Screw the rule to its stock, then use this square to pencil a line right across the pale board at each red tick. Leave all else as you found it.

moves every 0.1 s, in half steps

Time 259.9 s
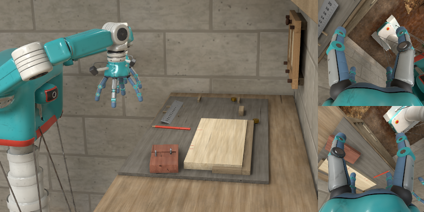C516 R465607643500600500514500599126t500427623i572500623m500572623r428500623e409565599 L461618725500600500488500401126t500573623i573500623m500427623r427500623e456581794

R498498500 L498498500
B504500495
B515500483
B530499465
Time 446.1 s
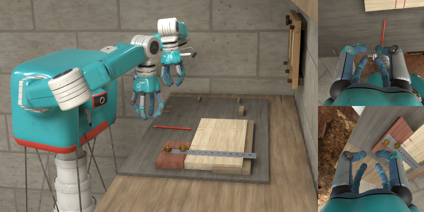C516 R490614619500600500595500468033t500477623i523500623m500523623r477500623e441579570 L513614718509600498550493413030t500522623i522500623m500478623r478500623e518578788

L496498501
hold
hold
hold
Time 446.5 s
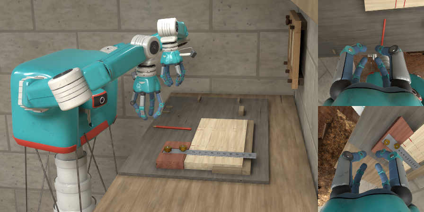C516 R490614619500600500595500468033t500477623i523500623m500523623r477500623e441579570 L513614718509600498550493413030t500522623i522500623m500478623r478500623e518578788

hold
hold
hold
hold
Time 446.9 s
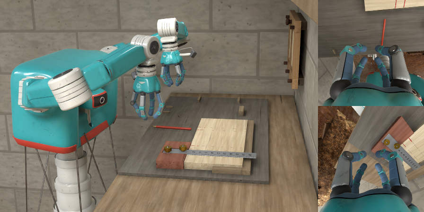C516 R490614619500600500595500468033t500477623i523500623m500523623r477500623e441579570 L513614718510600498550493413030t500522623i522500623m500478623r478500623e518578788

hold
hold
hold
hold
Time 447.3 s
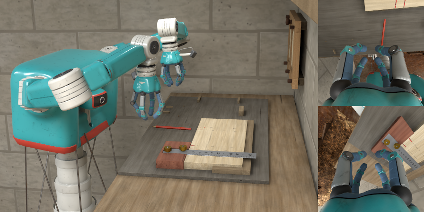C516 R490614619500600500595500468033t500477623i523500623m500523623r477500623e441579570 L513614718509600498550493413030t500522623i522500623m500478623r478500623e518578788

done
